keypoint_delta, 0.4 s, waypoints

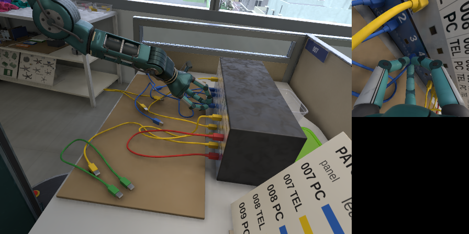R 133 389 658, 83 55 -10, 17 -42 -89, 5, tips 0 -10 152, 9 5 151, -10 6 152. Base. Camera 442, 4 57 82, 100 -7 0

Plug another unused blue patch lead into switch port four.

R509500499502495495500500504t500513493i485492491m516491490 B500500500
